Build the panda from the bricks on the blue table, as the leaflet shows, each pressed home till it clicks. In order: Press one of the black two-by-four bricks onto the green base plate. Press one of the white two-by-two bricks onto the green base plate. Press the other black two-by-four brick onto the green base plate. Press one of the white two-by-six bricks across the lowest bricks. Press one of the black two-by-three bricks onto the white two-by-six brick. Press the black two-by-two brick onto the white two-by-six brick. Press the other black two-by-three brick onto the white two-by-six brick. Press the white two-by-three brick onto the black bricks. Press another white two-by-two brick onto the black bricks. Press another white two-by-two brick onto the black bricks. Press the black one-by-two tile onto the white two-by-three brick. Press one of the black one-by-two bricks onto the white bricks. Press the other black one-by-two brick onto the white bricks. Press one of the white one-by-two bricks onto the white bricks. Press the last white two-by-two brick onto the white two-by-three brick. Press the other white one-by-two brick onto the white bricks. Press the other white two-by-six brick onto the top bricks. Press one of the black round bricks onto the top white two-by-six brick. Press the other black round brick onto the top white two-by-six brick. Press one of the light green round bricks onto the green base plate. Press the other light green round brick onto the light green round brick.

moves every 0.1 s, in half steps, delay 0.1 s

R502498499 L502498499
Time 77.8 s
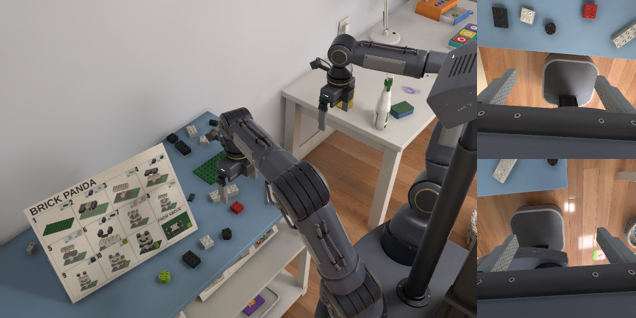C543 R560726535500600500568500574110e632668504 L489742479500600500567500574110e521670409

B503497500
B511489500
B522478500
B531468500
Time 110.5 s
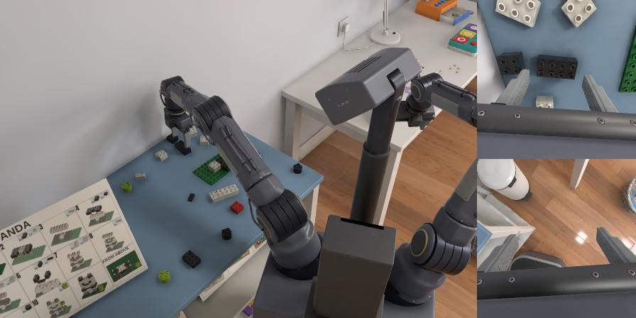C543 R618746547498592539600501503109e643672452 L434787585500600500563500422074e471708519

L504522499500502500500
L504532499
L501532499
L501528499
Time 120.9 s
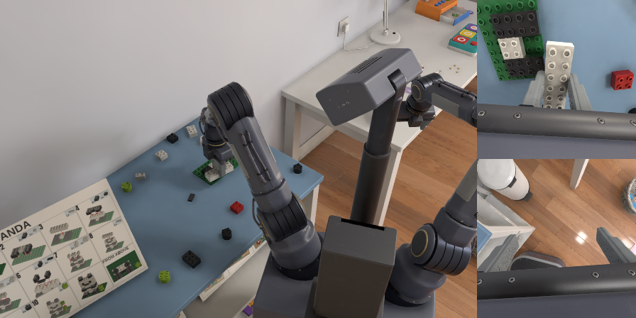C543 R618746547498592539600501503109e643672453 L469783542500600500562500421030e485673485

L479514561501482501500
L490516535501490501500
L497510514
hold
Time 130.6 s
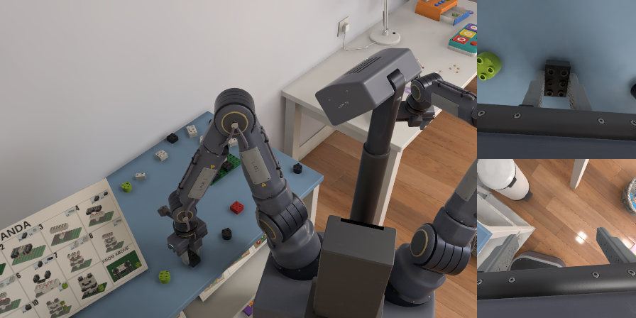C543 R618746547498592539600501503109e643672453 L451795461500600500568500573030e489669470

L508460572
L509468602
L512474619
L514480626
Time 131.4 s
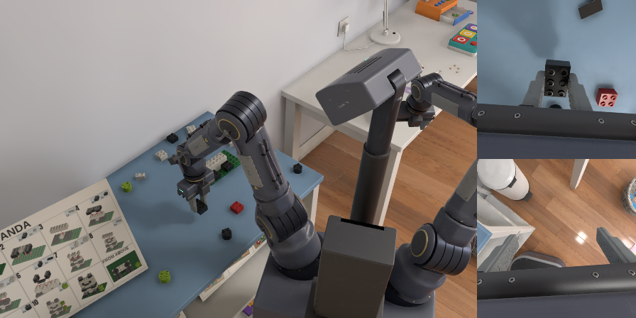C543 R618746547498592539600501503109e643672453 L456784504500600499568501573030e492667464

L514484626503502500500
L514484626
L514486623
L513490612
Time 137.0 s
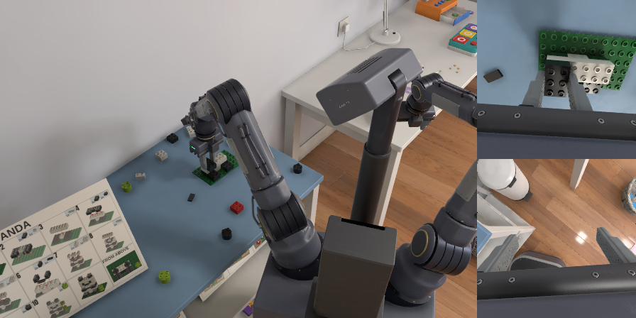C543 R618746547498592539600501503109e643672453 L461785550499600501569500572030e484677493

L500498497499500499510
hold
hold
hold
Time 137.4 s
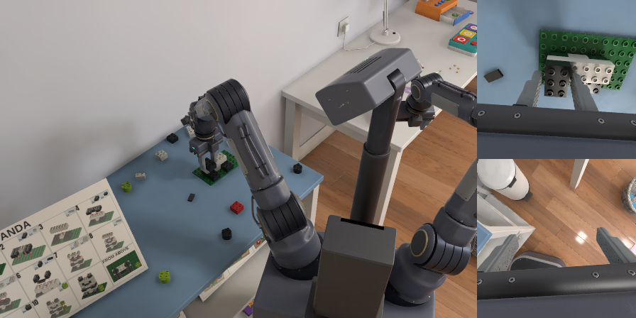C543 R618746547498592539600501503109e643672453 L460785550500600500569500572040e484677493

L501494499
L501480499
L499466501
L485458518504500504500
L466460543509498508503
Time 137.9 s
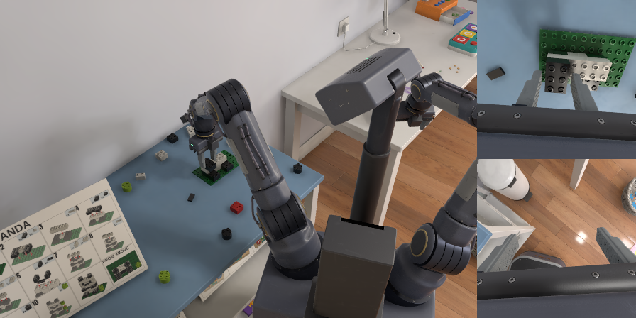C543 R618746547498592539600501503109e643672453 L460782550500600500569500572040e484676492

L442476572514498514500
L427498594517498520505
L419512605517500520500
L419516605517500517503
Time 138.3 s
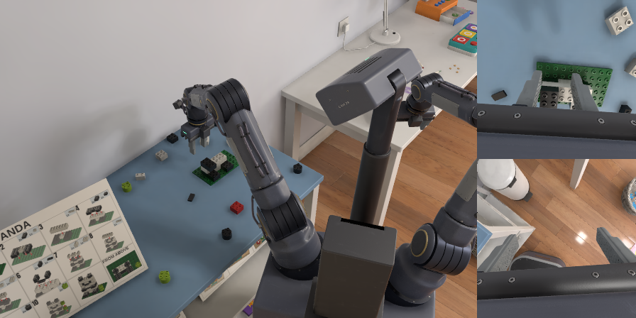C543 R618746547498592539600501503109e643672453 L449777564490599509568500573044e483680497

L416518605519498518500e474564567
L419520605520498520500
L427520594519498518500
L438520580514500517500
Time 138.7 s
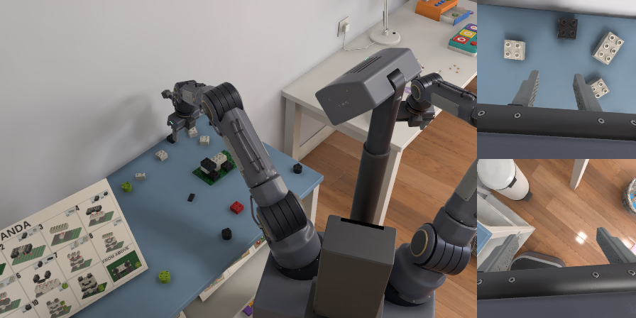C543 R618746547498592539600501503109e643672452 L432781586478595520568500574047e478692511

L455520554510500513500
L475520531507500507500
L489510511
hold
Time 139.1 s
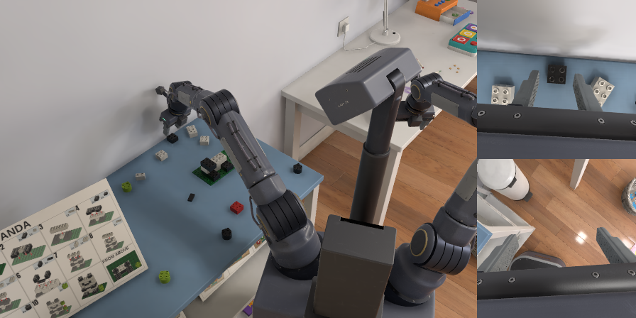C543 R618746547498592539600501503109e643672452 L423786599470592527568500574047e476703519

hold
hold
hold
L501510499
L501522499
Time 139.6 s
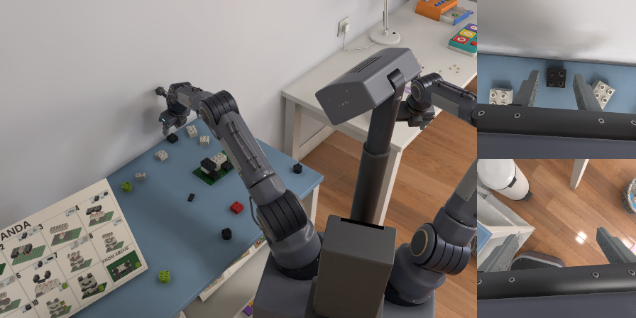C543 R618746547498592539600501503109e643672452 L422787600470591527568500574047e476704520

L501532499
L501530499
L501528499
L500520497
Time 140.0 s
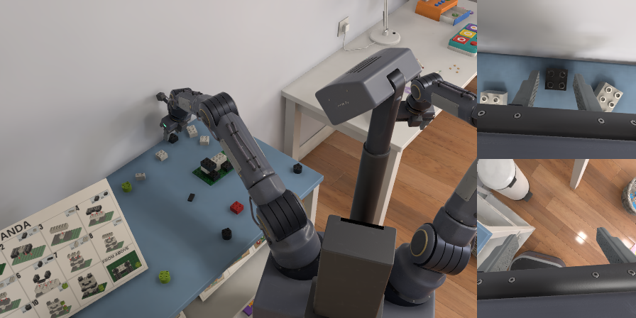C543 R618746547498592539600501503109e643672452 L422793600470591527567500574047e475706521

L500510497
L501502499500500500460
L501498499500500500460
L501496499500500500460
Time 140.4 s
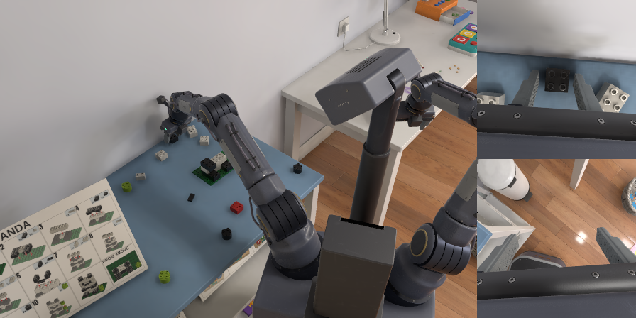C543 R618746547498592539600501503109e643672452 L422796600470592527567500574047e475708522

hold
hold
L501498499501500501464
hold
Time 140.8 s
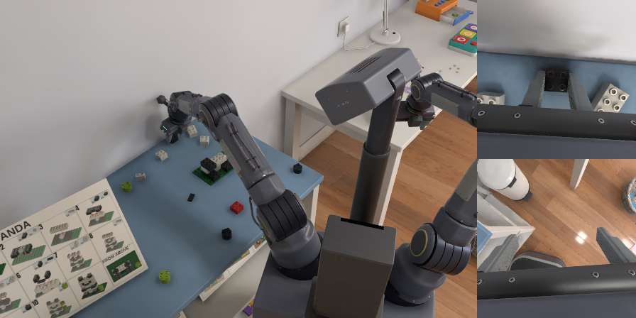C543 R618746547498592539600501503109e643672452 L422796600470592527567500574031e475708522

hold
L501496499
L501484496500496500500
L506468491500490500500
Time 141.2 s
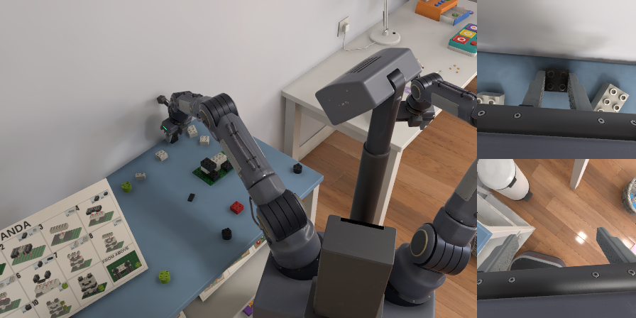C543 R618746547498592539600501503109e643672452 L422795600470591527567500574030e475708522

L521456476500476500500
L537456460500462500500
L545460452500448500500
L546468447500440500500
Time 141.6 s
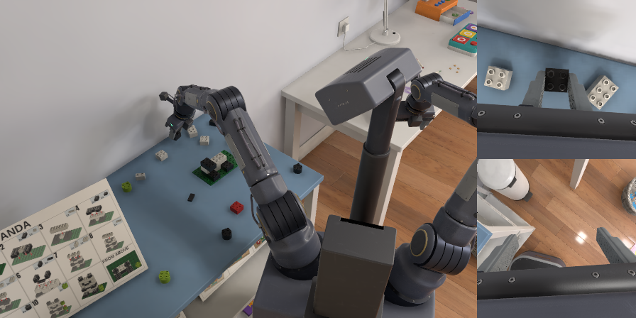C543 R618746547498592539600501503109e643672452 L427787594465591521551500586030e481701521

L552474442500436500500
L558476436497436500500
L565474432497434500500
L567474429500436500500
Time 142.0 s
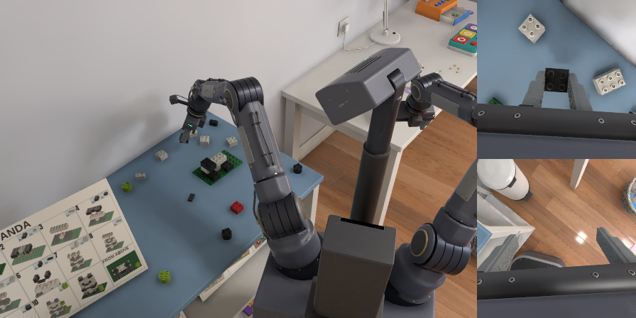C543 R618746547498592539600501503109e643672453 L438782582459591503508500600030e493692520

L567476429500436500500
L566476430499436499500
L562480437497436500500
L559484443499438499500e521486490
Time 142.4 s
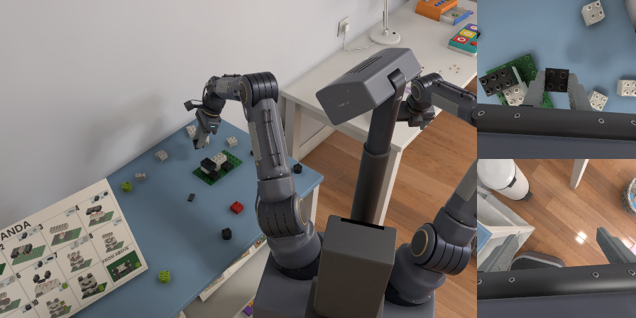C543 R618746547498592539600501503109e643672453 L453777567463591483457500590030e505685515

L552488450500446500500e514488491
L544492456500456500500
L534498466499468499500
L524504476499480499500
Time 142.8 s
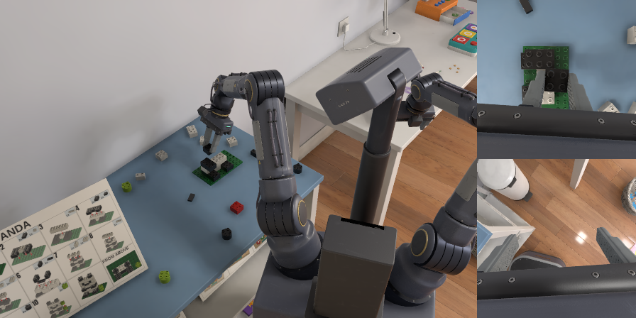C543 R618746547498592539600501503109e643671453 L463776558471591472431500572030e508682513

L513504487
hold
hold
hold
L500506497
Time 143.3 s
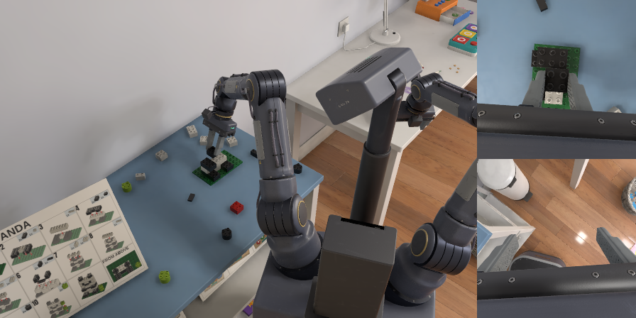C543 R618746547498592539600501503109e643671453 L464776557472591470428500569030e508682513

L501512499
L501518499
L500520497
L499522496
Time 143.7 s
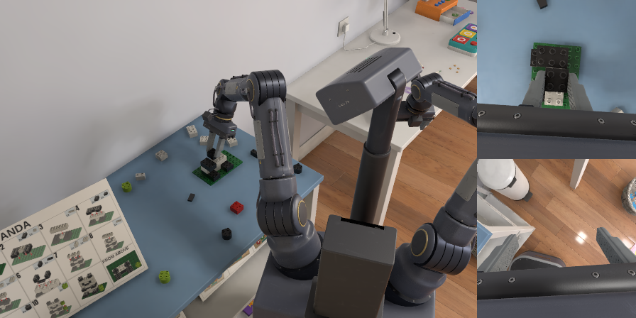C543 R618746547498592539600501503109e643671453 L464779557472591470428500569030e508683514

L500518497
L499512499
L499506499
L501502499
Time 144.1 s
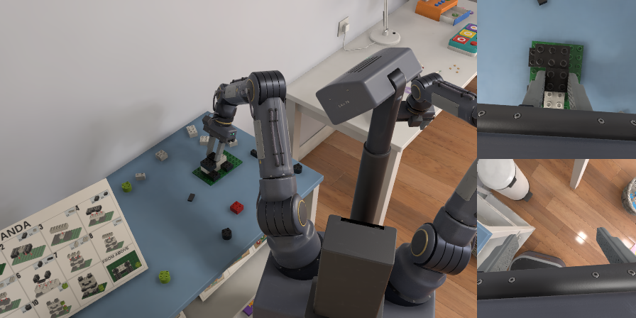C543 R618746547498592539600501503109e643671453 L464783557472591470428500569030e508684516

L503502497
hold
L499502499
L499510499
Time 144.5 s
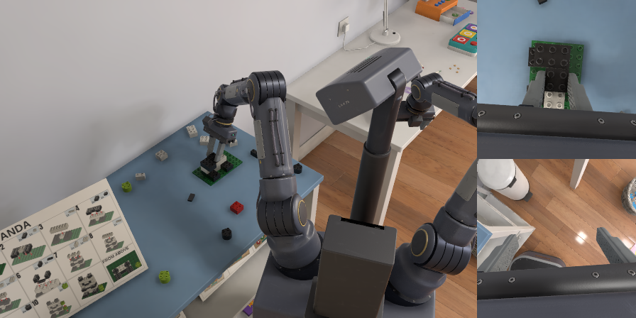C543 R618746547498592539600501503109e643671453 L464783557472591471428500569030e508684516

L499518499
L499518499
hold
hold
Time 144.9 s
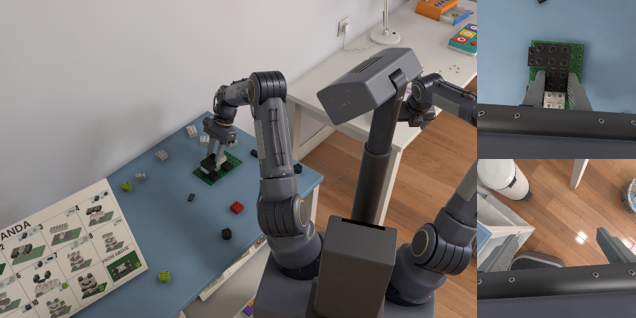C543 R619746547498592539600501503109e643671453 L464784557472591470428500569030e508685517

L500506497
L500500497500500500510
L500498497
hold
hold
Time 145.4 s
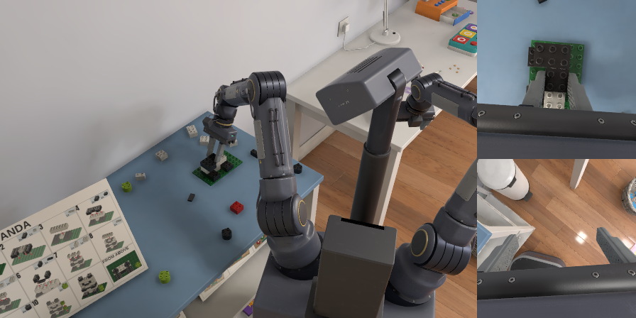C543 R618747547498592539600501503109e643672453 L464784557472591470428500569030e509685517

hold
hold
L501496499
L501482499
L497466497500502500500
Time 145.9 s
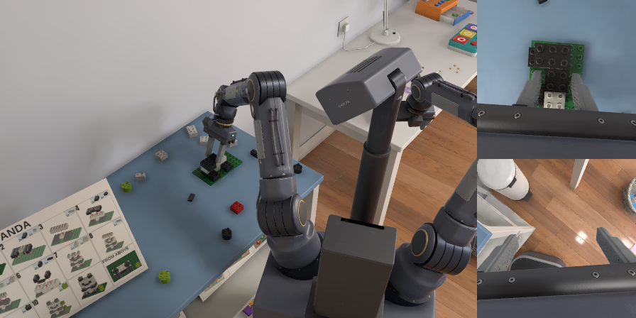C543 R618746547498592539600501503109e643671453 L464784556472591470428500569040e509685517

L476456490500504500500
L450454482500506500504
L418470469500512500500
L392490461500518500506
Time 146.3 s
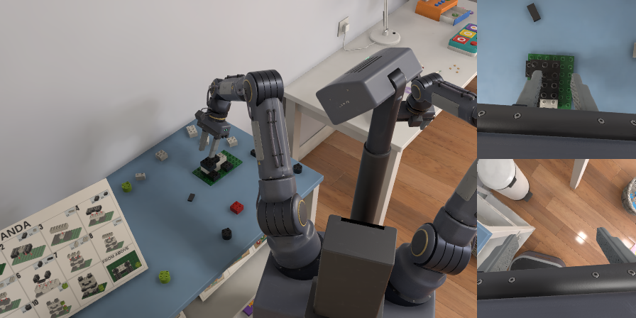C543 R618746547498592539600501503109e643671453 L457775554471591471431500572041e506682512

L378502456500520500500
L375506456501518501500
L380508457501516501500
L381510456500516500504
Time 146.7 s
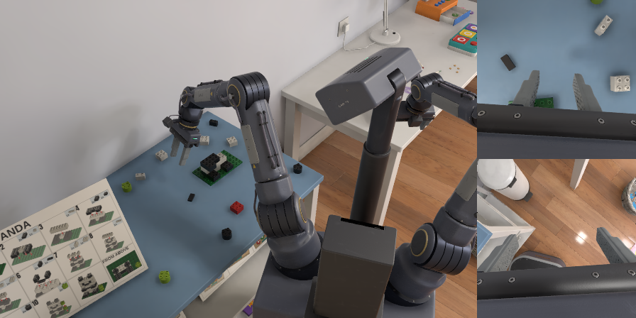C543 R618746547498592539600501503109e643671453 L432776546467591476441500580046e497682509

L377510454500518500500
L380510457501516501500
L378508456501516501500
L378508456501516501504
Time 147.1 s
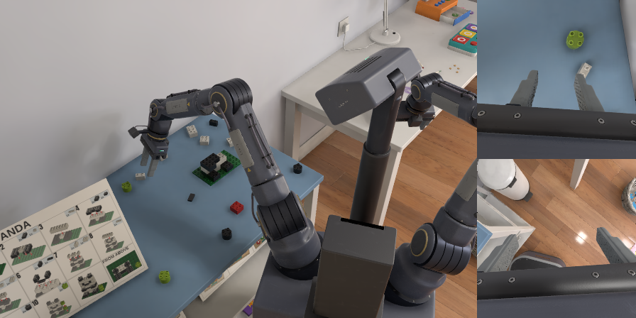C543 R618746547498592539600501503109e643671453 L406779537465591479450500587050e485686509

L378508456500516500500
L378510456500518500500
L380510457503518500500
L381510456501518501504
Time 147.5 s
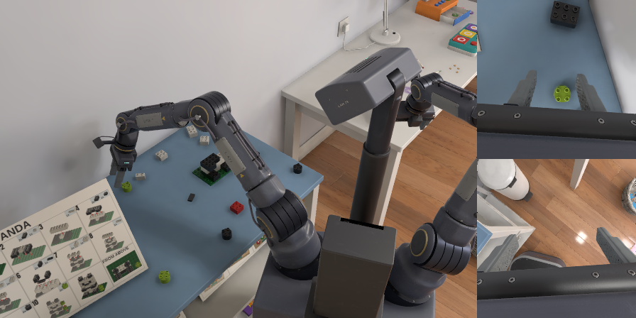C543 R618746547498592539600501503109e643671453 L381781528463591483461501592054e470695508

L391514460501516501500
L408516468501514501500
L438516478501510501500
L463516486501506501500
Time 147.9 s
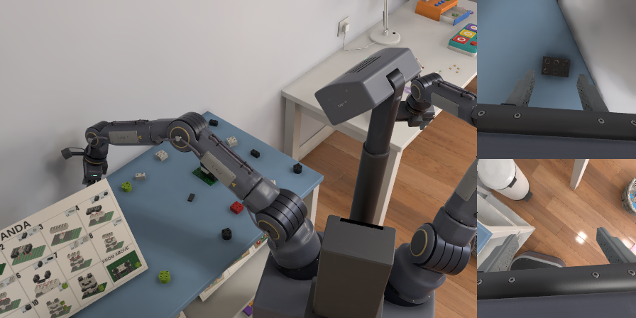C543 R618746547498592539600501503109e643671453 L359784520461591488471500596058e455709503

L486510494
hold
hold
L503496500500500500500
hold
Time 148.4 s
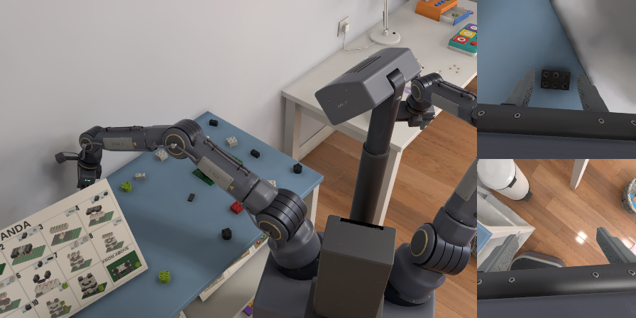C543 R618746547498592539600501503109e643671453 L356786519461591489473500596058e451713501

L501498499
hold
hold
L503510497
L504522499500502500500
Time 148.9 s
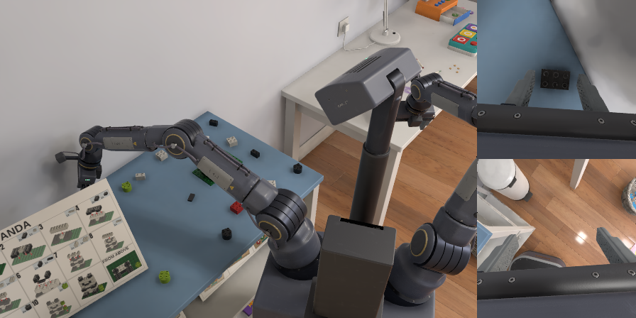C543 R618746547498592539600501503109e643671453 L356786519461591489473500596058e451714501

L504532499
L503530497
L503528497
L503522497
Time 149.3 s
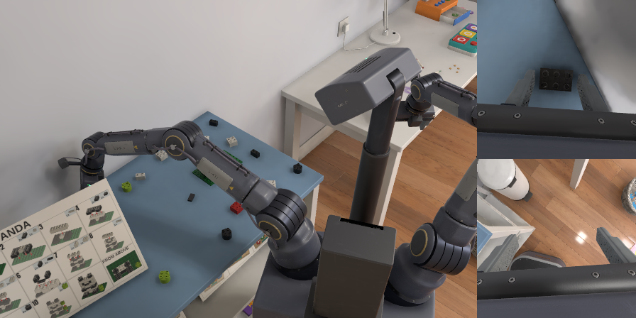C543 R618746547498592539600501503109e643671453 L357793519461591489474500597058e451715502

L501512499
L501502499500500500460
L500498497500500500460
L500498497500500500460
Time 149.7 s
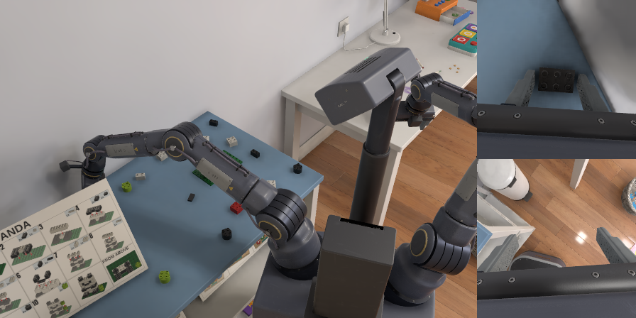C543 R618746547498592539600501503109e643671453 L357795519461591489474500597058e450717502

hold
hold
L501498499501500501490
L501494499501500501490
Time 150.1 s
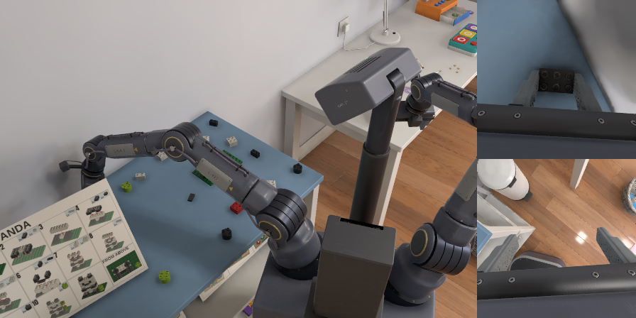C543 R618746547498592539600501503109e643671453 L357796519461591489474500597046e450717502

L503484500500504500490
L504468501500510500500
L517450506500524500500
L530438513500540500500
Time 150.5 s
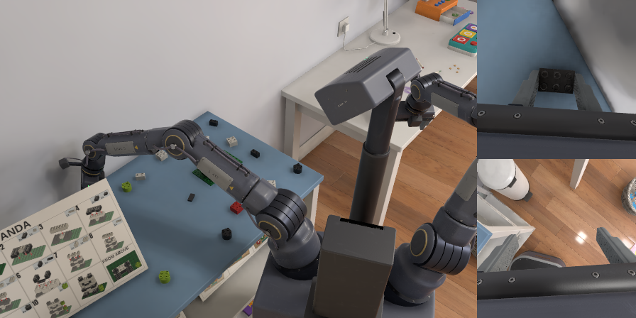C543 R618746547498592539600500503109e643671453 L358790520460591492482500598047e452711501

L547444521500552500500
L561458526501558499500
L575470532501562499500
L585478533500560500500
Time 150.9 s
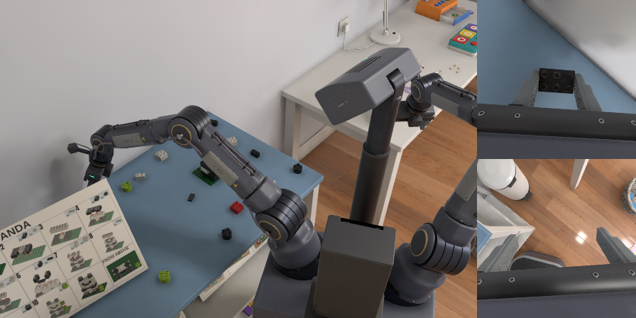C543 R618746547498592539600501503109e643671453 L368781524460591507517500599046e458699496

L596486536500562500500
L602488539500562500500
L606490540500562497500
L609490540500562497500
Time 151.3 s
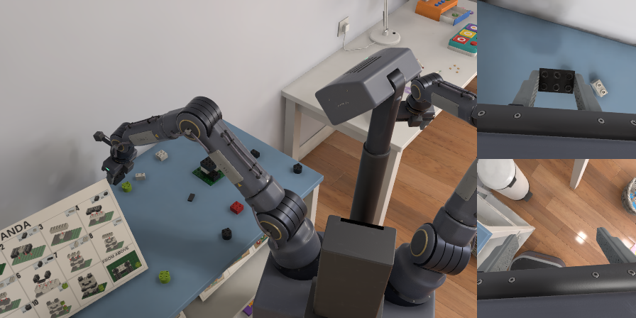C543 R618746547498592539600501503109e643671453 L387779532466591523557500582046e466686487

L609492540500562500500
L609492537500562500500
L609490537501562499500
L609490537500562497500
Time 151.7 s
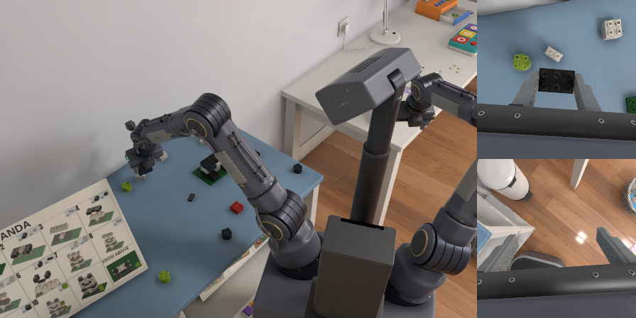C543 R618746547498592539600501503109e643671453 L410778541480591535587500549046e471679481

L609490537500560500500
L611492536500562500500
L612492535500562500500
L608490533500560497500
